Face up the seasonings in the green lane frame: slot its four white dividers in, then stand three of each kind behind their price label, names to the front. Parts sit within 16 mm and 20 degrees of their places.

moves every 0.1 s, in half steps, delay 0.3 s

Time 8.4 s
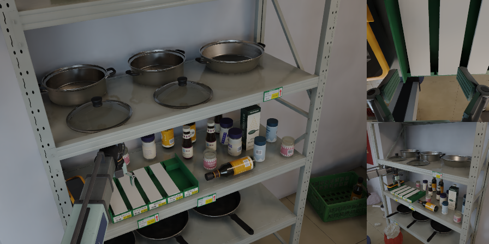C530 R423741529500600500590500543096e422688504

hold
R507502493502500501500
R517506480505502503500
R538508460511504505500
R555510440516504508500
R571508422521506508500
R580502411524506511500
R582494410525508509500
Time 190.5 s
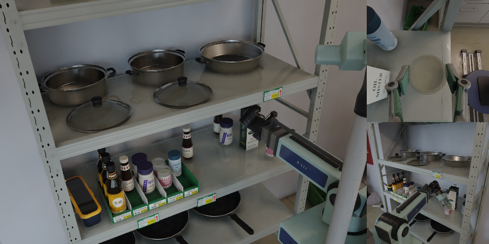C530 R591740602555574538556500417062e573700559

R376488449499446502500
R373486450499446502500
R373486450499446502500
R374486448500446500500
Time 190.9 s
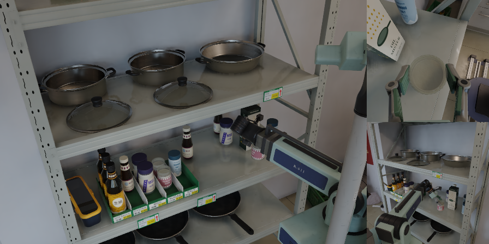C530 R573738594543574552577500436062e565698546

R377486447500446500500
R381486448500446500500
R386486448500446500500
R389486448500446500500
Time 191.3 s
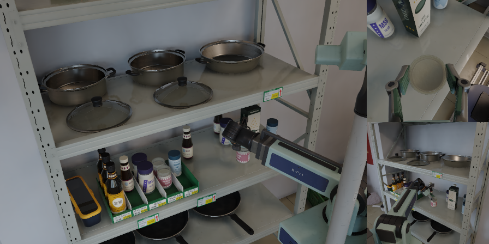C530 R554736587527574561592500460062e557697535

R392484445499446502500
R395484445499446502500
R398482444499446502500
R398482444500446500500
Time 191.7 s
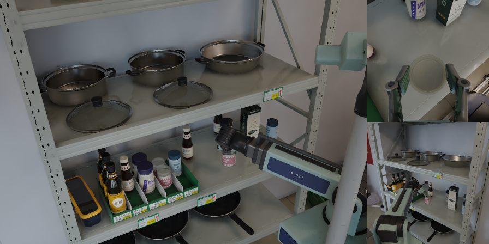C530 R537734579509574566599500487062e552695527

R398480444500446500500
R396478443502446501500
R396474443502446501500
R395472442499446502500
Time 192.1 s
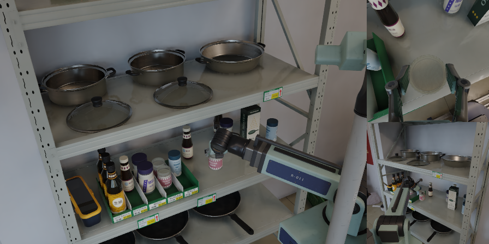C530 R519731569488575566598500518062e548693521

R395474442500446500500
R395480442500446500500
R395490442500446500500
R395500442499446502500
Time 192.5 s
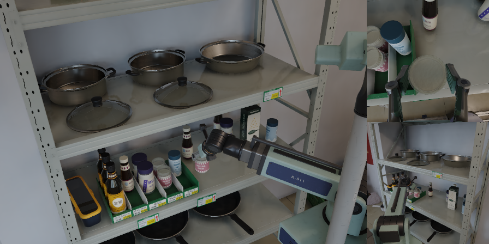C530 R505728562472574561591500542062e543690517

R397512446499448502500
R400522448499450502500
R415526455500458500500
R433524464500466500500
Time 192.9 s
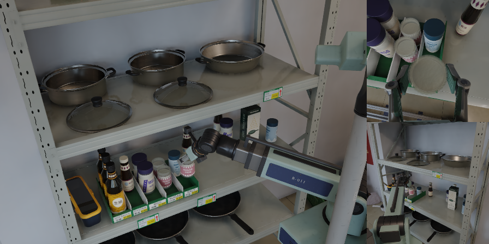C530 R489726553457575550576500565062e536689515

R457516477
hold
hold
hold
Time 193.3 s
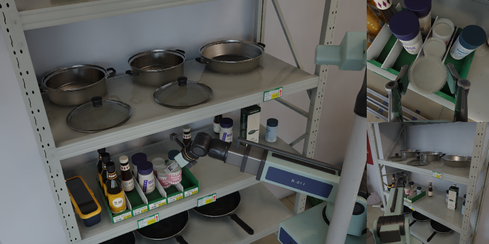C530 R476730546447575540560500580062e530692515

hold
R500518504
R496536509
R497550512
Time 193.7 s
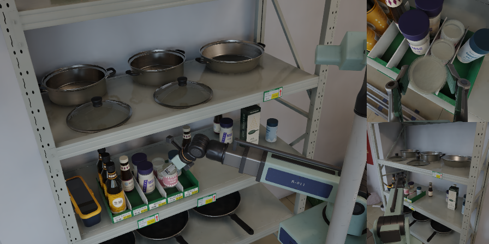C530 R474731545445574538557500582061e529692515

R497556512
R499554509
R500548504
R501542503
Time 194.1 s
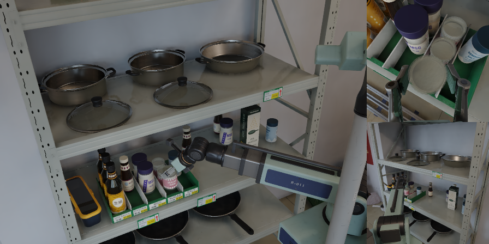C530 R474737547445574538557500582061e528697517

R500534500
R500530500
R500524500
hold
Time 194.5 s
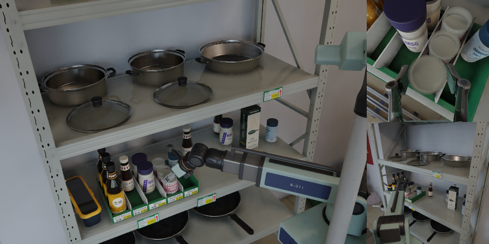C530 R474745547445574538557500582061e528703517

hold
hold
hold
R500500500500500500510
